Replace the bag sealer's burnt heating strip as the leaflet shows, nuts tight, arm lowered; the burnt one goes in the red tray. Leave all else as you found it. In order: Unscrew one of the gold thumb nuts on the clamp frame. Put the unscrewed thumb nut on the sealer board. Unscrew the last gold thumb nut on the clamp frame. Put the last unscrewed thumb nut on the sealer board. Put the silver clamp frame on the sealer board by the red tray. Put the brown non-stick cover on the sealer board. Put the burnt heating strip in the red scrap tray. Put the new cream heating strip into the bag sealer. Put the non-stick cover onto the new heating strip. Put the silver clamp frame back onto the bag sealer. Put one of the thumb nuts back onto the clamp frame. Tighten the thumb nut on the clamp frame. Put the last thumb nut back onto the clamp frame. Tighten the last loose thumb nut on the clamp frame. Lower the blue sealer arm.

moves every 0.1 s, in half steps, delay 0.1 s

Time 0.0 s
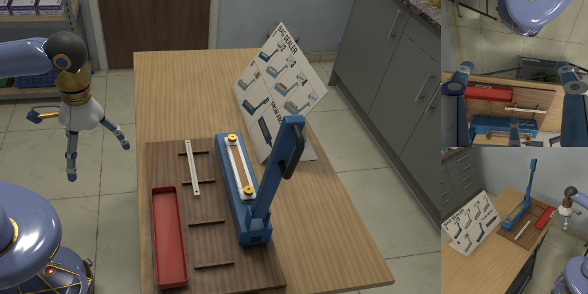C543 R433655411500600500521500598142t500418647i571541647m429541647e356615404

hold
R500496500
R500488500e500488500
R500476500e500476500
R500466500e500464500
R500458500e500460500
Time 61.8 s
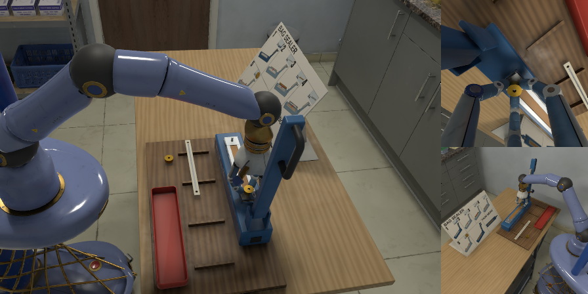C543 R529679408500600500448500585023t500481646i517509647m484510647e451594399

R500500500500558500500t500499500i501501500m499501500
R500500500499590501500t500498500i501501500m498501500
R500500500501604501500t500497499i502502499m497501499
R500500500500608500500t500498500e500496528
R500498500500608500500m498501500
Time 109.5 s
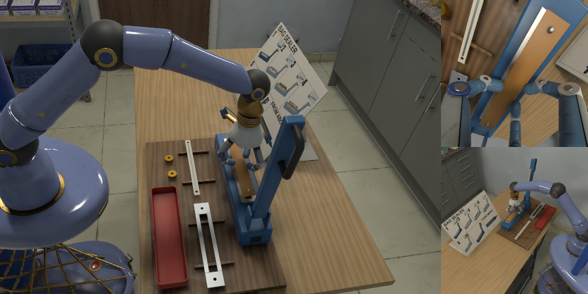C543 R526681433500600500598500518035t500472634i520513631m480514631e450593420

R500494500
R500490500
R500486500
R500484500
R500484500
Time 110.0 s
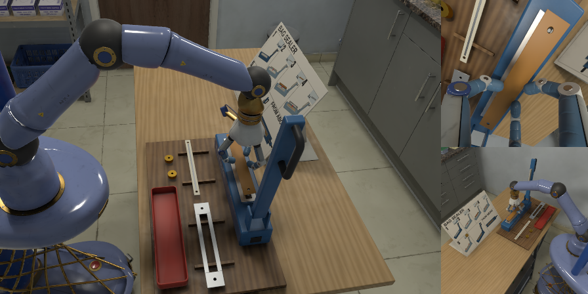C543 R526679433500600500598500518035t500472634i520513631m480514631e450593420

R500486500
R500490500
R500492500
hold
hold
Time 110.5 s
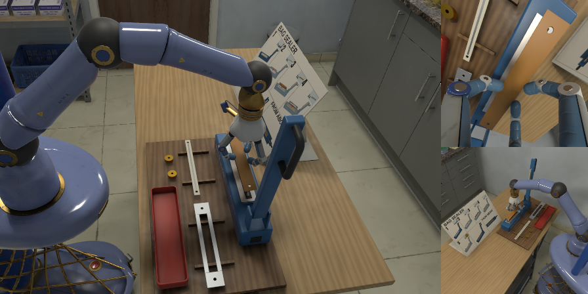C543 R526676433500600500598500518035t500472634i520513631m480514631e449592420

hold
R490496502
R475494506
R449496515
R425502522
R411508528
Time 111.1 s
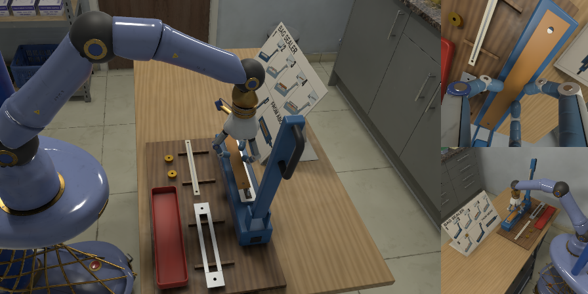C543 R521676435500600500598500518035t500472634i520513631m480514631e444588420

R406514528
R406522528
R407530527
R410536527
R410538527
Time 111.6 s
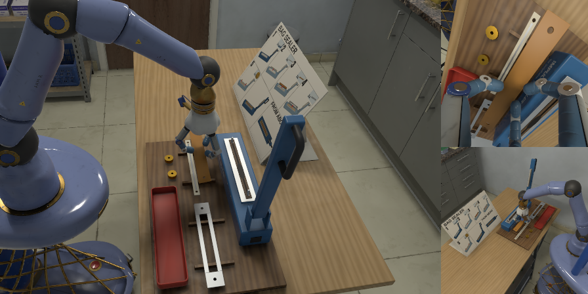C543 R496681443501600500598499518034t500472634i519513631m481513631e428577421

R410538527
R413538527
R424536524
R438532518
R459528511
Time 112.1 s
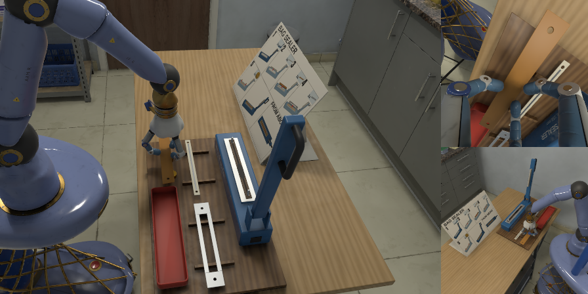C543 R472692450501600500598499518034t500472634i519513631m481513631e419573423

R479524505
R493524502
R499524501
R500522500
R500518500
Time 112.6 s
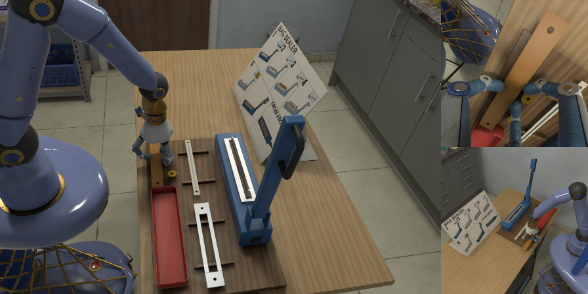C543 R466699452500600500598500518034t500472634i519513631m481513631e421574425

R500510500
hold
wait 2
Rt500506497i498497499m502497499
Rt500501499i503499501m497499501
Rt500497500i508502502m492502502
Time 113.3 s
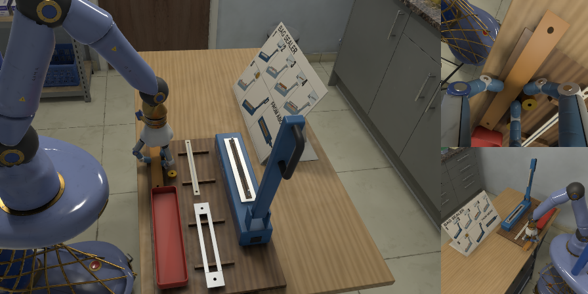C543 R466702452500600500598500518034t500472634i519513631m481513631e423575426

Rt500495501i510503503m490503503
Rt500495501i509504503m491504503
Ri504502501m496502501
Rt500499500
hold
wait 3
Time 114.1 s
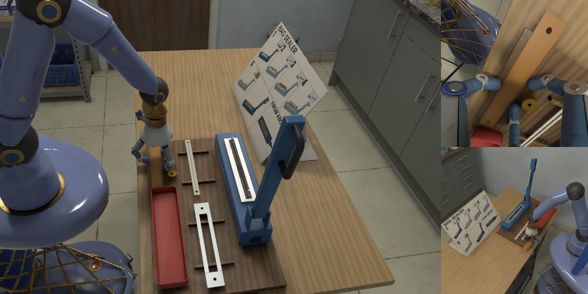C543 R466702452500600500598500518051t500466635i529517634m471517634e423575426

hold
R500498500
hold
R500492500
R500478500
R500470500
R501470499
R501478499
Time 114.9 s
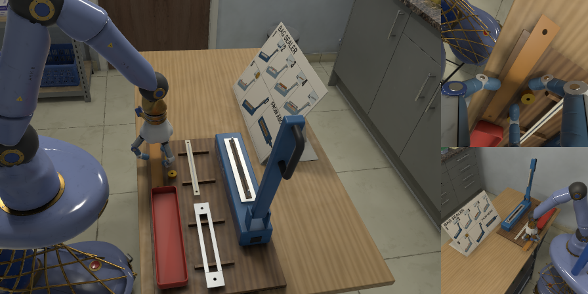C543 R466698452500600500598500518051t500466635i529517634m471517634e420574424

hold
hold
R500500500
hold
R507496498t500505498i495498498m505498498
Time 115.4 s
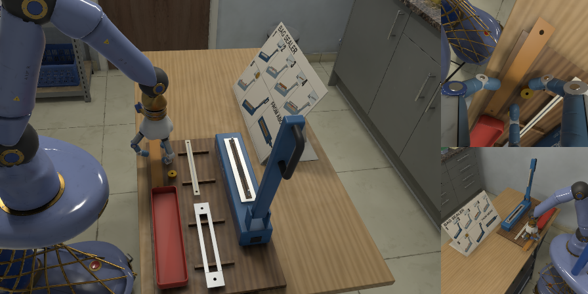C543 R466695451500600500598500518051t500466635i529517634m471517634e418573423

R520490494
R541480487i496498499m504498499
R566470480i496497500m504497500
R586462475i496497500m504497500
R593458470t500498501
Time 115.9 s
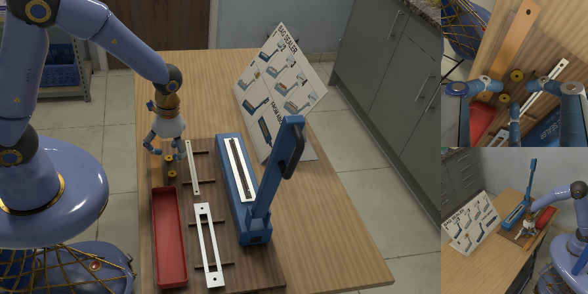C543 R478690448500600500598500519040t500471633i524514633m476514633e421574422

R596458470t500502499i495497498m505497498
R594458472t500503500i499500500m501500500
R596462470t500502500i499500500m501500500
R600470469t500503499i497498499m503498499
R600480469t500501500i501500500m499500500
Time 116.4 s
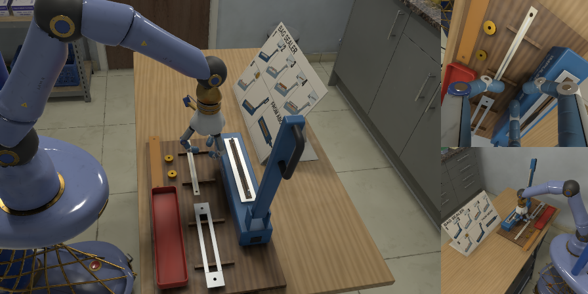C543 R504678440500600500598500518033t500473633i520512632m480512632e432579420

R599488470t500503500
R582494476
R555498484
R531498491
R513498496
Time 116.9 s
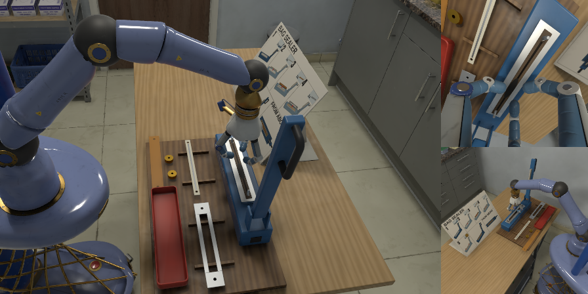C543 R525676433499600500598501518031t500476632i521512632m479512632e448590419

hold
hold
hold
hold
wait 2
R500512500
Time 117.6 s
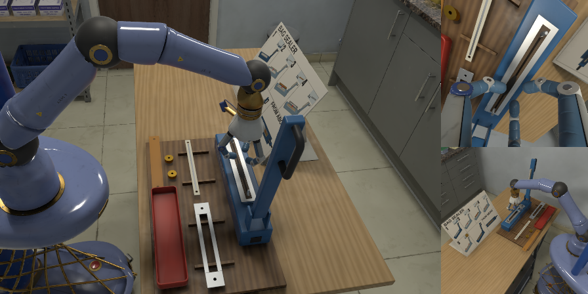C543 R525676433500600500598500518031t500476632i521512632m479512632e448591419

R501522501e504506510
R501528501
R500528500
R499524499
R500518500
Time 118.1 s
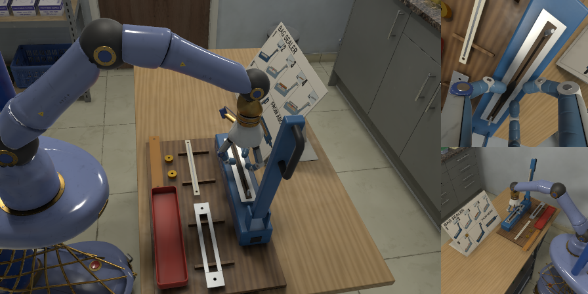C543 R526682433500600500598500518031t500476632i521512632m479512632e450593420

R500514500
R500514500
hold
hold
hold
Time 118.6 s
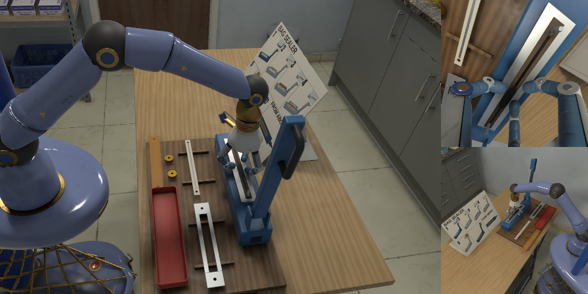C543 R526685433500600500598500518031t500476632i521512632m479512632e451594420

Rt500505500i496498500m504498500
Rt500510500i491495500m509495500
Rt500501499i498499499m502499499
Rt500501499i497498498m503498498
Rt500502498i498498498m502498498
Ri497498499m503498499
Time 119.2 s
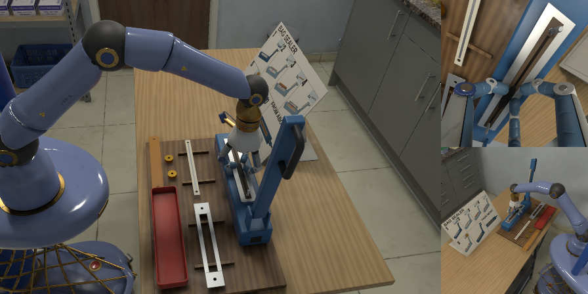C543 R526685433500600500598500518021t500481632i515509631m485509631e451594420

hold
hold
Rt500503499
Ri500498500m500498500
hold
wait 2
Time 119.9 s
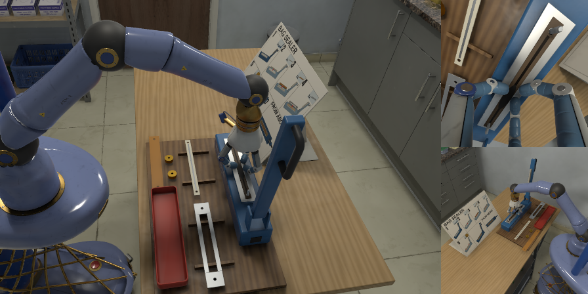C543 R526685433500600500598500518019t500481632i514509631m486509631e451594420

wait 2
R500496500
R500492500
R500488500
R500486500
R500488500
R500490500
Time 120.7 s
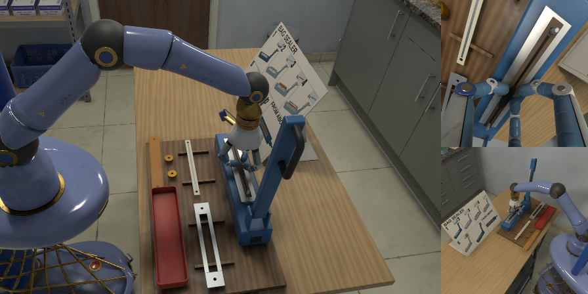C543 R526683433500600500598500518019t500481633i514509631m486509631e450593420

hold
hold
hold
R500494500
R500488500t500504498i501497500m499497500
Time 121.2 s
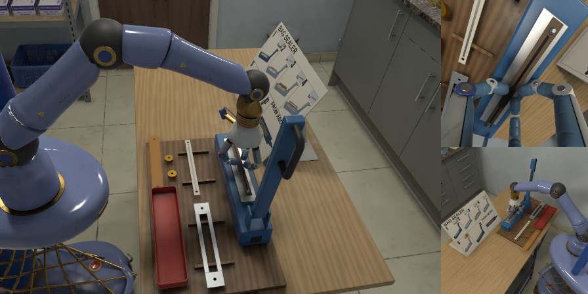C543 R526682433500600500598500518019t500481633i514509631m486509631e450593420

R500486500
R500486500
R500486500
R500486500
R500488500
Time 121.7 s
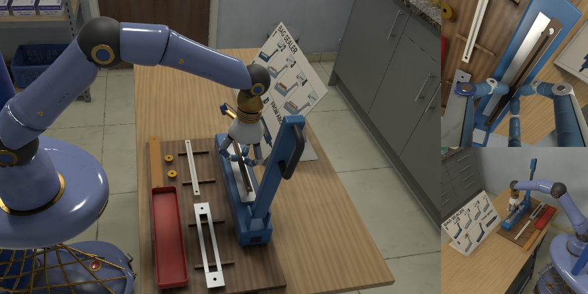C543 R526678433500600500598500518019t500481633i514509632m486509632e449592420

R500492500
R500496500
hold
hold
R488500489
R474500475497500500500
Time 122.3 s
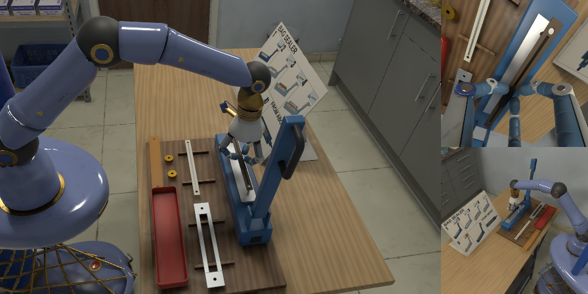C543 R526677433500600500598500518019t500481633i514509632m486509632e449591420

R454502456494500500500
R440506439494500500500
R428508428493500499500
R425510425493500499500
R424516426493500502500t500503498i499499499m501499499
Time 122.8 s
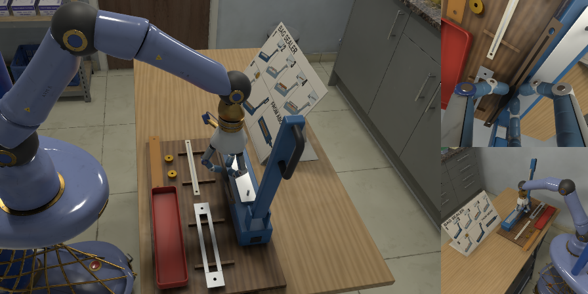C543 R513678420502600496598499518019t500481633i514509632m486509632e438582416

R425522425493500502500
R425524425492502500500
R425524428492500500500
R428524430494500500500
R434522436494500500500
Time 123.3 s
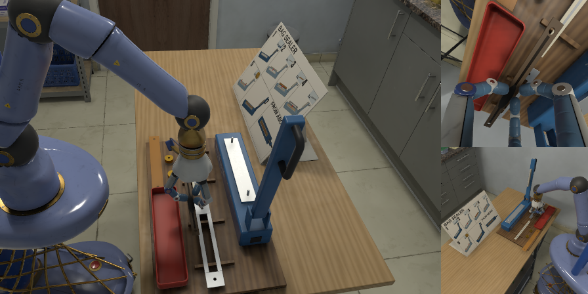C543 R492684400503599489598499518019t500481633i514509632m486509632e425575411

R451516453494500500500
R468510469
R486506486
hold
R500500500499502501500
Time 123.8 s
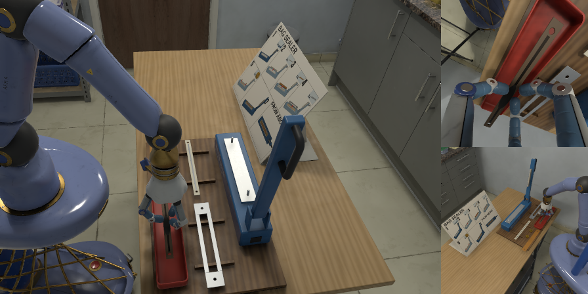C543 R481688388503599486598499519019t500481633i514509632m486509632e419572408

hold
hold
hold
hold
R503508500
R504516499500498500500
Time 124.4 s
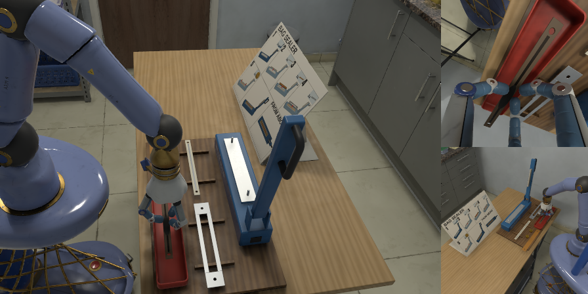C543 R481689388503599486598500518019t500481633i514509632m486509632e419573408

R503520500
R501522501
R501522501
R500520500
R499518499
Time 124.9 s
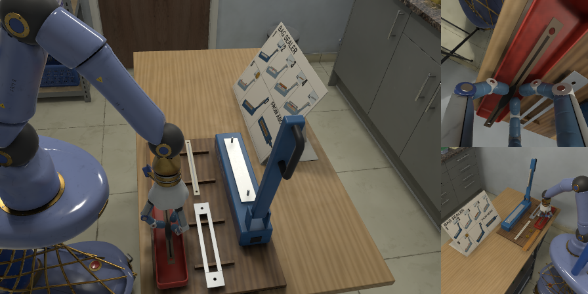C543 R482694388502599486598500519019t500481633i514509632m486509632e424574408

R500516500
hold
R500502500
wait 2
Rt500501499
Rt500500499i499500500m501500500
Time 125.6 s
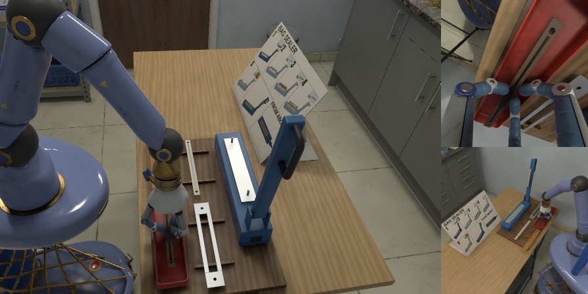C543 R482697388503599486598500519019t500481633i514509632m486509632e426575408

Rt500499500i501501500m499501500
Rt500498500i502501500m498501500
Rt500496500i504502500m496502500
Rt500495501i506502501m494502501
Rt500497500i505502501m495502501
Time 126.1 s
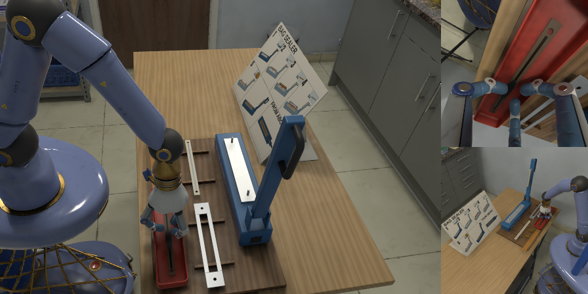C543 R482697388503599486598500519024t500478632i516510631m484510632e426575408

hold
Ri503502501
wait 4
R500498500
hold
R500494500
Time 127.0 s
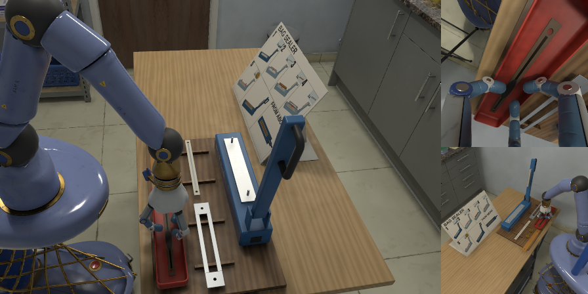C543 R482697388503599486598500519032t500476632i521512633m480512632e426575408

R501482501i499500500
R501464504
R503462523
R509476554503500500500
R517490580507500501500
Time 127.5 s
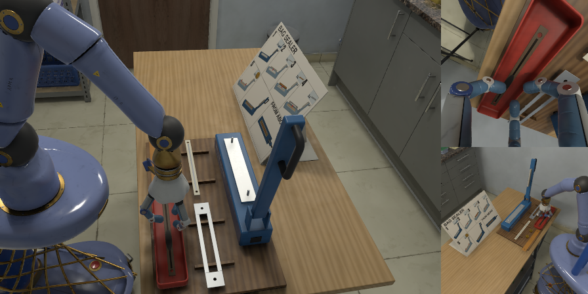C543 R482690392503599486598500519032t500476632i520512633m480512632e422573409

R519498596509500503500
R519502602509500503500
R520502603507500501500
R522502604508500500500
R520502603510500501500
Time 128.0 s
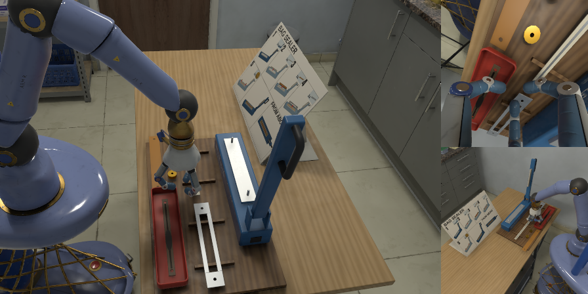C543 R487690419501600492598500518032t500476632i520512633m480512632e424575415

R519502602510500501500
R519502596508500500500
R515502579507500501500
R511502555
R506500531503500500500
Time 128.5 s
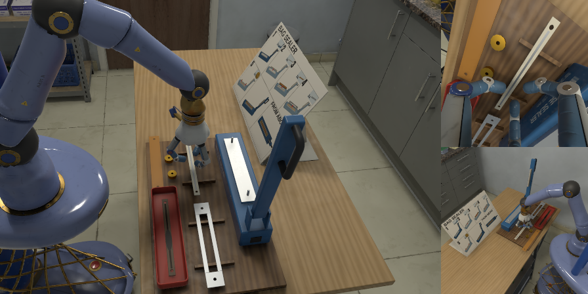C543 R492690444500600499598501518032t500476632i520512633m480512632e431579422

hold
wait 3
R500500500
hold
hold
R500510500
